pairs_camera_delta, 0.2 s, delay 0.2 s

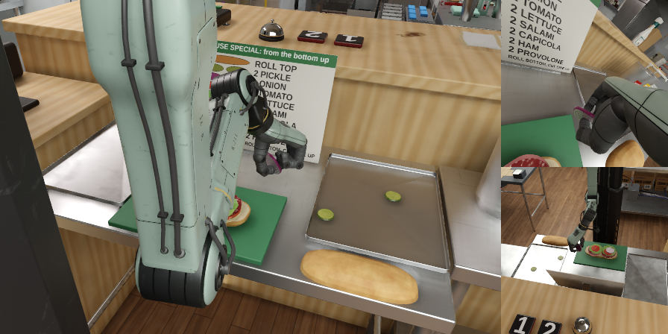R 61 14 913, -2 84 54, 85 -27 45, 0, tips 22 41 129, 25 62 131, 8 53 85, -13 49 76. Base. Camera 609, 4 -84 -54

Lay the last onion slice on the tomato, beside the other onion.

position x=-72 y=+11 z=-20 rotation rx=+2.6 ry=-12.1 rz=-9.6 grip=+1 thumb thumb_x=+0 thumb_y=+1 thumb_z=-1 index index_x=+0 index_y=-2 index_z=-1 middle middle_x=+0 middle_y=+0 middle_z=+0 ring ring_x=+0 ring_y=+0 ring_z=+0 | base forward=+0 left=+0 turn_left=+0.0
